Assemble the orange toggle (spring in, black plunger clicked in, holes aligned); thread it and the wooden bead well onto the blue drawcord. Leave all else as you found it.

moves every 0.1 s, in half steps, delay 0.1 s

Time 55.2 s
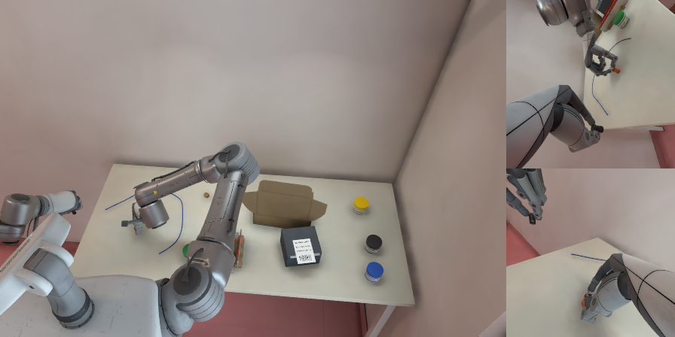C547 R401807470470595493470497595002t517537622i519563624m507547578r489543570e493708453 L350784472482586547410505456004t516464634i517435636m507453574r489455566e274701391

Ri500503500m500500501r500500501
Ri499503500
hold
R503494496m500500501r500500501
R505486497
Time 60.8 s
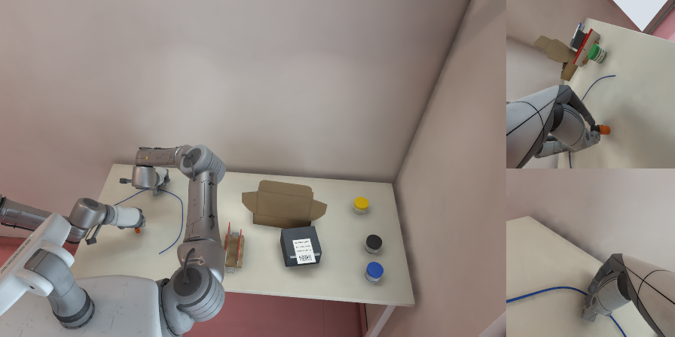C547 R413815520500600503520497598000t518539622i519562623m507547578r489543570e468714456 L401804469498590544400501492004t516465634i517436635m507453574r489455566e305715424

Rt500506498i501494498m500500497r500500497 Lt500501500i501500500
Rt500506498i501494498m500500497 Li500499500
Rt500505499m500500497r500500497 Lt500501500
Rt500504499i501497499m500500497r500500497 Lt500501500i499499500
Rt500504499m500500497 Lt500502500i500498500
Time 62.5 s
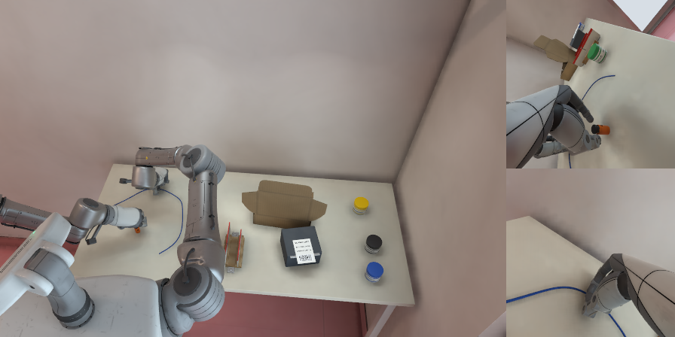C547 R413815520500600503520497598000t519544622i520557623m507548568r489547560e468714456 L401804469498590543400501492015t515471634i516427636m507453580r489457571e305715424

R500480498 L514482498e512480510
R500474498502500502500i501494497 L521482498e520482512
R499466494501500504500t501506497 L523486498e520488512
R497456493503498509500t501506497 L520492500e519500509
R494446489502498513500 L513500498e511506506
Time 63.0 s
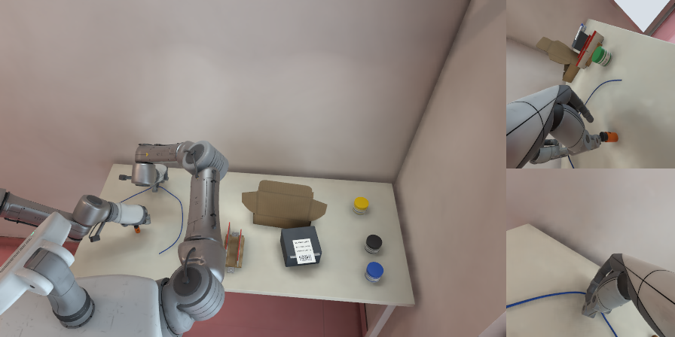C547 R412809519497600504520497598000t519544622i520556623m507548568r489547560e471710456 L405801469498590543400501492015t515471634i516427636m507453580r489457571e309711426

R488436486503498517500t501506498 L504504499e503506505
R480440476503498519500 L501510496
R475444471504496523500 L501512496
R471450469504496525500 L500514498
R471450469504496525500t501507497 L500524500
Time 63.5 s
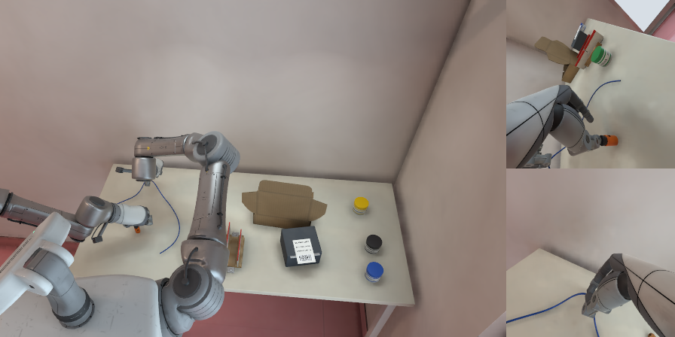C547 R407794514480598507518497598000t519544622i520556623m507548567r489547560e479700455 L407802469497590544400501492015t515471634i516427636m507453580r489457571e310712426

R469452468504498523500t501507497 L498530500
R469452470504496523500t501507497 L498536500
R469454470504496525500t501507497
R470454472502496525500t501507497
R472454475502496525500t501507497 Lt500497501
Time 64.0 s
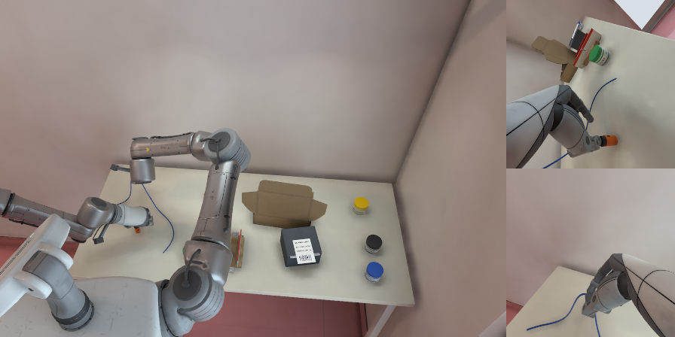C547 R398781505459591510516496599000t519544622i520556623m507548567r489547560e487695453 L407803469495589545400499492017t515473634i516427636m507453580r489457571e311713427

R476448477502498523500t501507497 L496532499
R483446481503498519500t501507497e520482491 L496522499
R490446488502498514500t501507497 L496510499t500496500
R493452493500498510500t501507497 L498498500
R495456495501498508500t501507497 L498490500
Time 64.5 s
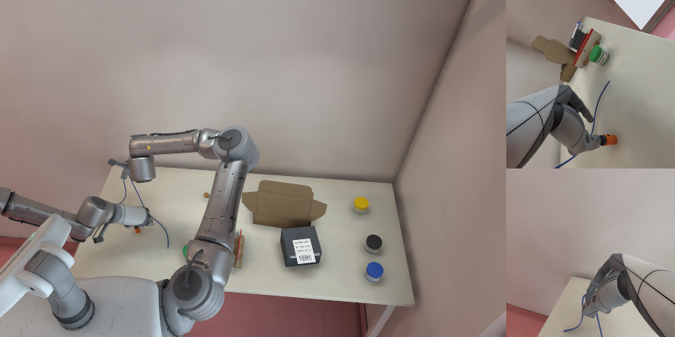C547 R393767501444582510514497599000t519544622i520556623m507548567r489547560e493691451 L406802469495590544400499492014t515471634i516427636m507453580r489457571e312711427

R497460493501498508500t501507497 L494488499
R499458494501498506500t501507497 L490490496501498496500t500501500
R499460494501500506500t501507497 L485496493505486497500t500502500
R499462496501500506500t501507497 L483504495511472498500
R498466498t501507497 L484510497514464500500
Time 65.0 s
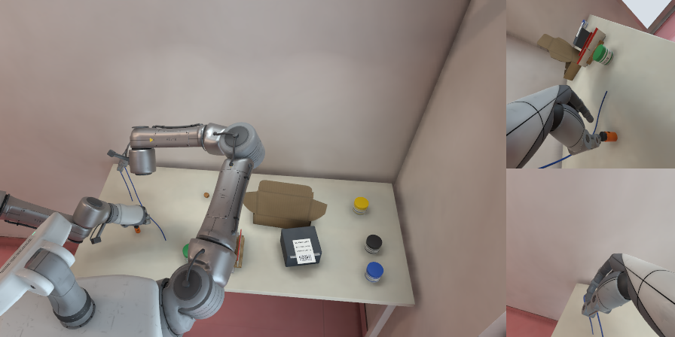C547 R392757500439579510513498599000t519544622i520556623m507548567r489547560e497687449 L404801469495589545401502485014t515470634i516427636m507453580r489457571e308713425

R500468498501498504500t501507497 L490514496514464500500e504552499
R500472498t501507497 L497514495514464502500e517550505
R501478496501500504500t501507497 L500512498514462502500e525550508
R500486498t501507497 L502510498513462504500e534548512
R500490498t501507497 L505508497511466504500e540542513
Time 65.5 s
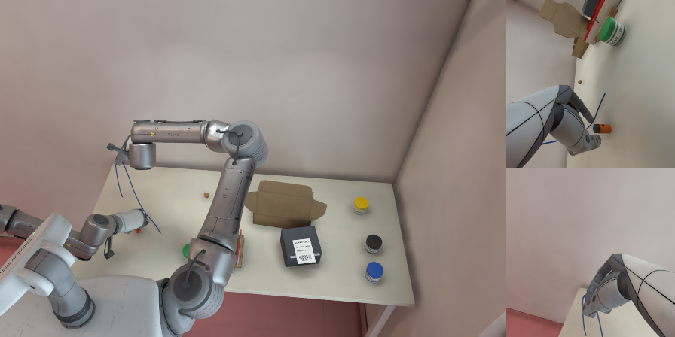C547 R391750500436576510513497599000t519544622i520556623m507548567r489547560e499684447 L401804469478584550411504454015t515471634i516427636m507453580r489457571e309726425

Rt501507497 L503502496508478503500e529524509
Rt501507497
Rt501507497 L500498498
Rt501507497
Rt501507497
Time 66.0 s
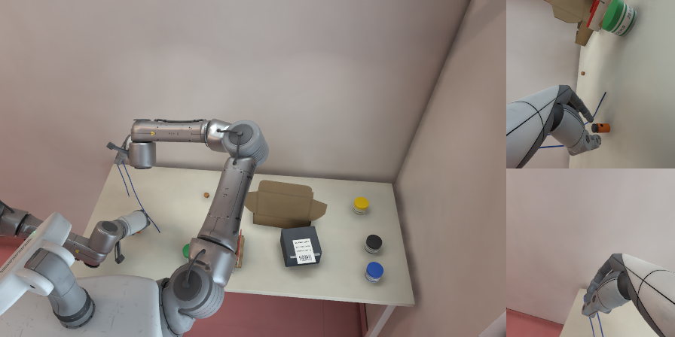C547 R392749500436576510513497599000t519544622i520556623m507548567r489547560e499683447 L401805469470581550418505443015t515471634i516427636m507453580r489457571e314732426

Rt501507497
Rt501507497
Rt501507497 L498500498
Rt501507497
Rt501507497
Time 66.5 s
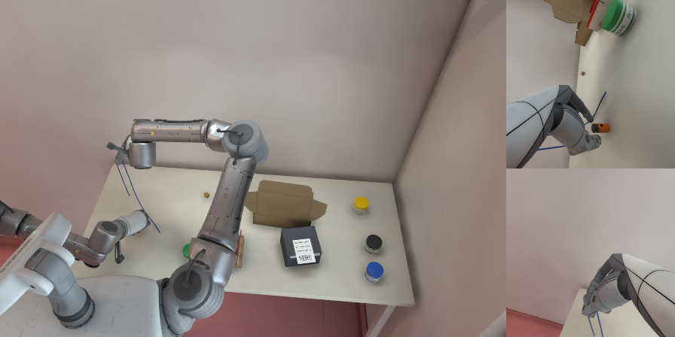C547 R392749500436576510513497599000t519544622i520556623m507548567r489547560e499683447 L401805469470581550418505443015t515471634i516427636m507453580r489457571e314732426

Rt501507497
Rt501507497
Rt501507497
Rt501507497
Rt501507497
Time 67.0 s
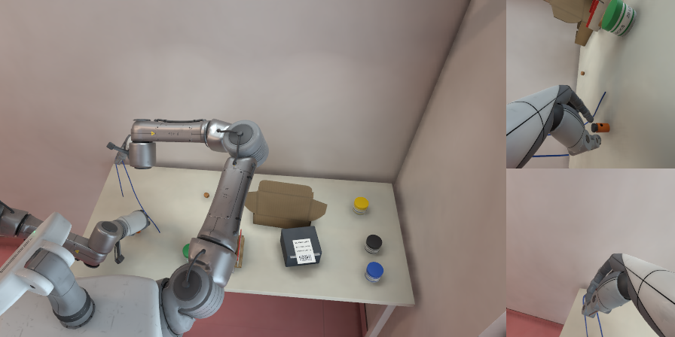C547 R392749500436576510513497599000t519544622i520556623m507548567r489547560e499683447 L401805469470581550418505443015t515471634i516427636m507453580r489457571e314732426

Rt501507497
Rt501507497
Rt501507497
Rt501506497
Rt501506497
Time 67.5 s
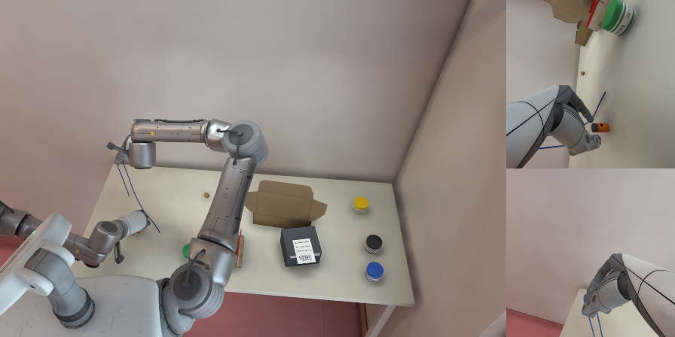C547 R392749500436576510513497599000t519544622i520556623m507548567r489547560e499683447 L401805469470581550418505443015t515471634i516427636m507453580r489457571e314732426

Rt501507497
Rt501507497
Rt501507497
Rt501507497
Rt501507497
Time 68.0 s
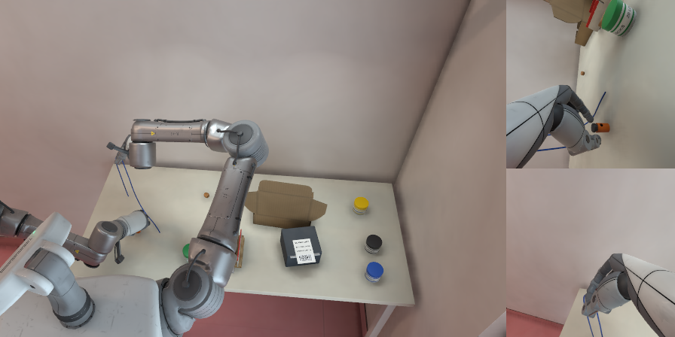C547 R392749500436576510513497599000t519544622i520556623m507548567r489547560e499683447 L401805469470581550418505443015t515471634i516427636m507453580r489457571e314732426

Rt501507497
Rt501507497
Rt501507497
Rt501507497
Rt501507497
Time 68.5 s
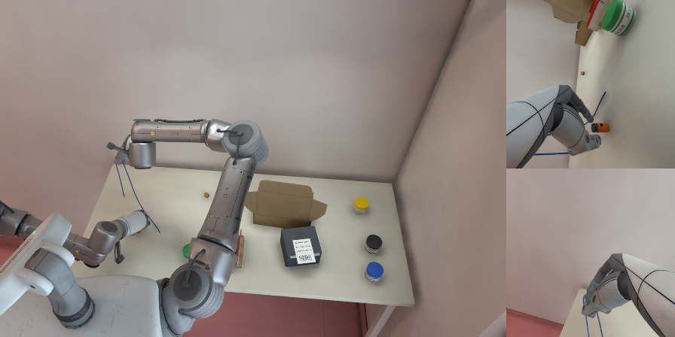C547 R392749500436576510513497599000t519544622i520556623m507548567r489547560e499683447 L401805469470581550418505443015t515471634i516427636m507453580r489457571e314732426

Rt501507497
Rt501507497
Rt501507497
Rt501507497 Li500502500
Rt501507497 L500498498t501496500i501505500
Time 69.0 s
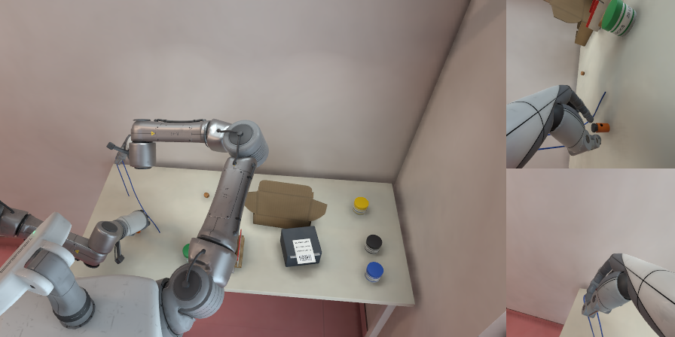C547 R392749500436576510513497599000t519544622i520556623m507548567r489547560e499683447 L401805469470581550418505443015t515471634i516427636m507453580r489457571e314732426

Rt501507497 L502498498t501495500i501506500
Rt501507497 Li501507500
Rt501507497 L502498498t500496500i500506500
Rt501507497 Lt500496500i500506500
Rt501507497 Lt500499500i500503499
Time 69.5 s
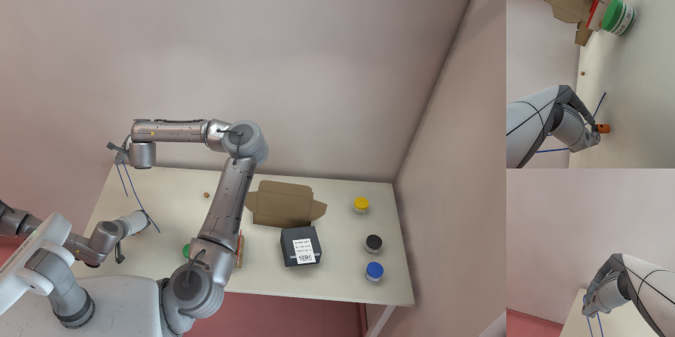C547 R392749500436576510513497599000t519544622i520556623m507548567r489547560e499683447 L402805469470581550418505443006t516466634i517435636m507453580r489457571e314732426

Rt501507497 Lt500495498i501507497m500500499r500500498
Rt501507497 Lt500494498m500500496r500500497
Rt501507497 Lt501492498i501507498r500500497
Rt501507497 Lt501492498i501506499m500500497r500500497
Rt501507497 Lt501493499m500500497r500500497
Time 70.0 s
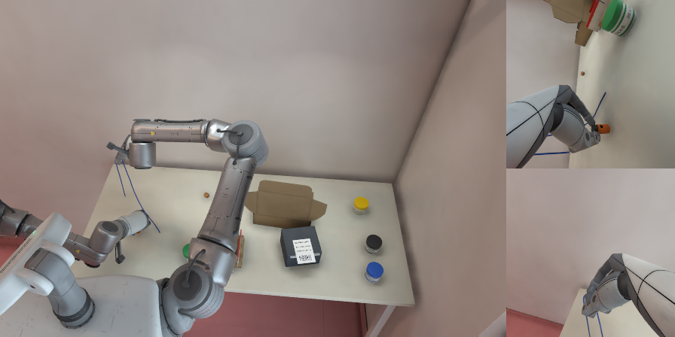C547 R392749500436576510513497599000t519544622i520556623m507548567r489547560e499683447 L402805469470581550418505443005t516466634i517437635m507452576r489457568e314732426

Rt501507497 Lt500494498m500500497r500500497
Rt501507497
Rt501507497 Lt500493498m500500498r500499498
Rt501507497
Rt501507497
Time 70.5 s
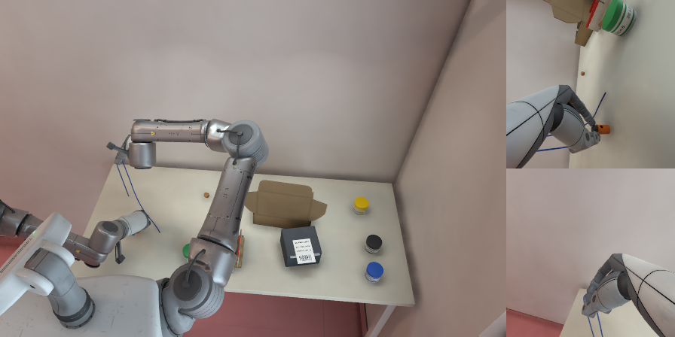C547 R392749500436576510513497599000t519544622i520556623m507548567r489547560e499683447 L402805469470581550418505443005t516466634i517437636m507452573r489456564e314732426

Rt501507497
Rt501507497
Rt501507497
Rt501507497 L499492496498498498500
Rt501507497 L497470495495494495500
